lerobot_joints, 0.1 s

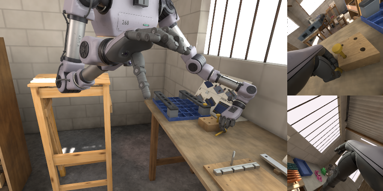R joints -15 10 136 0 -29 0, 485 -289 425, 83 -6 -56, 56 16 81, 96, tips 15 -12 123, 26 105 124, 5 106 125, -16 106 122, -40 102 103. L joints 25 22 45 53 -95 -124, 410 383 28, -1 -3 -100, 26 97 -4, 12, tips 15 -30 125, 21 -58 126, 5 -56 126, -11 -40 66, -27 -38 60. Torso joints 643. Base. Camera 690 -540 482, -68 67 -31, 69 72 3
{"right_j1.pos": -14.6, "right_j2.pos": 9.9, "right_j3.pos": 135.9, "right_j4.pos": 0.2, "right_j5.pos": -28.6, "right_j6.pos": 0.0, "right_grip.pos": 100, "right_thumb_x.pos": 15.0, "right_thumb_y.pos": -12.0, "right_thumb_z.pos": 123.1, "right_index_x.pos": 25.9, "right_index_y.pos": 105.5, "right_index_z.pos": 124.4, "right_middle_x.pos": 5.0, "right_middle_y.pos": 106.3, "right_middle_z.pos": 125.3, "right_ring_x.pos": -16.1, "right_ring_y.pos": 106.2, "right_ring_z.pos": 121.7, "right_little_x.pos": -39.7, "right_little_y.pos": 102.1, "right_little_z.pos": 103.2, "left_j1.pos": 25.4, "left_j2.pos": 21.7, "left_j3.pos": 44.9, "left_j4.pos": 53.2, "left_j5.pos": -94.7, "left_j6.pos": -124.4, "left_grip.pos": 12, "left_thumb_x.pos": 15.1, "left_thumb_y.pos": -30.2, "left_thumb_z.pos": 124.6, "left_index_x.pos": 21.4, "left_index_y.pos": -58.2, "left_index_z.pos": 126.4, "left_middle_x.pos": 5.0, "left_middle_y.pos": -55.9, "left_middle_z.pos": 126.3, "left_ring_x.pos": -11.3, "left_ring_y.pos": -39.9, "left_ring_z.pos": 66.4, "left_little_x.pos": -27.1, "left_little_y.pos": -37.8, "left_little_z.pos": 59.8, "t1.pos": 643.4, "forward.pos": 0.0, "left.pos": 0.0, "turn_left.pos": 0.0}

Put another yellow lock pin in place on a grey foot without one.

{"right_j1.pos": -14.6, "right_j2.pos": 9.9, "right_j3.pos": 135.9, "right_j4.pos": 0.2, "right_j5.pos": -28.7, "right_j6.pos": -0.1, "right_grip.pos": 100, "right_thumb_x.pos": 15.0, "right_thumb_y.pos": -11.9, "right_thumb_z.pos": 123.1, "right_index_x.pos": 25.9, "right_index_y.pos": 105.4, "right_index_z.pos": 124.4, "right_middle_x.pos": 5.0, "right_middle_y.pos": 106.2, "right_middle_z.pos": 125.3, "right_ring_x.pos": -16.1, "right_ring_y.pos": 106.2, "right_ring_z.pos": 121.8, "right_little_x.pos": -39.7, "right_little_y.pos": 102.0, "right_little_z.pos": 103.2, "left_j1.pos": 25.3, "left_j2.pos": 21.7, "left_j3.pos": 44.6, "left_j4.pos": 52.9, "left_j5.pos": -94.3, "left_j6.pos": -124.6, "left_grip.pos": 0, "left_thumb_x.pos": 15.1, "left_thumb_y.pos": -37.2, "left_thumb_z.pos": 123.6, "left_index_x.pos": 20.6, "left_index_y.pos": -52.3, "left_index_z.pos": 125.2, "left_middle_x.pos": 5.0, "left_middle_y.pos": -52.8, "left_middle_z.pos": 125.1, "left_ring_x.pos": -11.6, "left_ring_y.pos": -39.8, "left_ring_z.pos": 65.8, "left_little_x.pos": -27.4, "left_little_y.pos": -37.8, "left_little_z.pos": 59.2, "t1.pos": 643.2, "forward.pos": -0.1, "left.pos": 0.1, "turn_left.pos": 0.0}
